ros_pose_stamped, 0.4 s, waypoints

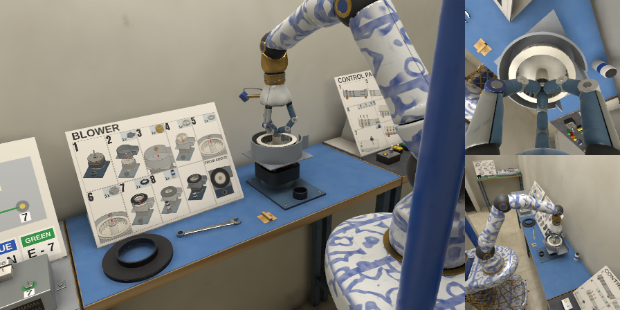R 541 94 992, 0 -1 -100, 57 -82 1, 7, tips 0 -12 132, 10 5 132, -10 6 133. Base. Camera -359 518 1351, 88 -28 -39, -33 -94 -7
pose: {position: {x: 0.5405, y: 0.0938, z: 0.9920}, orientation: {x: 0.953, y: 0.301, z: -0.002, w: 0.004}}
gripper: {position: 0.0075}
thumb: {thumb_x: 0.0000, thumb_y: -0.0121, thumb_z: 0.1321}
index: {index_x: 0.0102, index_y: 0.0052, index_z: 0.1316}
middle: {middle_x: -0.0102, middle_y: 0.0056, middle_z: 0.1325}
base: {forward: 0.0000, left: 0.0000, turn_left: 0.000}

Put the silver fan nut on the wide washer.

pose: {position: {x: 0.5408, y: 0.0929, z: 0.9908}, orientation: {x: 0.986, y: -0.166, z: 0.001, w: 0.008}}
gripper: {position: 0.0000}
thumb: {thumb_x: 0.0000, thumb_y: -0.0062, thumb_z: 0.1290}
index: {index_x: 0.0020, index_y: 0.0013, index_z: 0.1256}
middle: {middle_x: -0.0013, middle_y: -0.0002, middle_z: 0.1256}
base: {forward: 0.0001, left: 0.0001, turn_left: 0.000}
